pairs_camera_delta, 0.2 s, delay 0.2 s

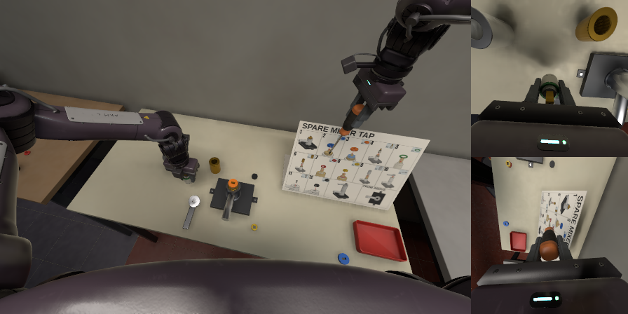R 321 -105 501, 0 57 82, -3 -82 57, 29. L -189 83 733, 0 57 82, 97 18 -13, 34. Base. Head 0 55. Camera 734, 0 -57 -82

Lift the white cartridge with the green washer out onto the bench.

R: position x=-1 y=+0 z=+0 grip=-29 | L: position x=-66 y=+19 z=+52 rotation rx=+0.4 ry=+0.3 rz=+0.5 grip=-10 | base forward=+0 left=+0 turn_left=+0.0
